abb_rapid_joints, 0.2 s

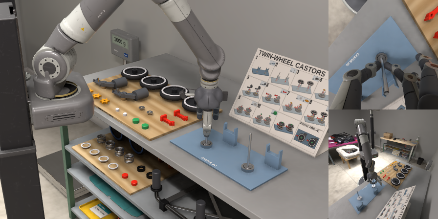R joints 24 35 14 111 -17 39 -82, 561 -95 79, 2 6 -100, 42 90 7, 6, tips 0 -17 176, 30 95 176, 0 12 178, -30 95 176. Torso joints 776. Base. Camera -78 -1481 907, 29 85 -44, 95 -32 0
MoveAbsJ [24.1,35.5,13.7,111.0,-17.4,39.4,-82.2], vmax, fine, tool0;
g_MoveTo 5.9;
Set_thumb [0.0,-17.5,175.5];
Set_index [30.3,94.7,176.2];
Set_middle [0.0,11.8,178.1];
Set_ring [-30.3,94.7,176.3];
Set_torso [775.8];
Set_base [0.0,0.0,0.0];

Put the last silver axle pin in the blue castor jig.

MoveAbsJ [24.5,33.6,14.2,111.0,-17.5,41.5,-83.0], vmax, fine, tool0;
g_MoveTo 12.7;
Set_thumb [0.0,-22.0,175.5];
Set_index [30.3,94.7,176.3];
Set_middle [0.0,15.2,178.0];
